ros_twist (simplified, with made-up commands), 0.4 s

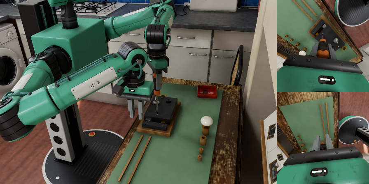R 518 -373 973, 1 0 -100, -100 -4 -1, 19. L 519 -141 963, 0 -1 -100, -59 81 -1, 31. Base. Camera 785 -1013 1469, -32 80 -51, 94 35 -5

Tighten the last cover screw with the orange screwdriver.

right_twist: {linear: {x: 0.000, y: 0.000, z: 0.000}, angular: {x: 0.00, y: 0.00, z: 0.00}}
right_gripper: {position: 0.019}
left_twist: {linear: {x: 0.002, y: -0.001, z: -0.001}, angular: {x: 0.00, y: 0.03, z: 2.24}}
left_gripper: {position: 0.000}
cmd_vel: {linear: {x: 0.000, y: 0.000}, angular: {z: 0.000}}
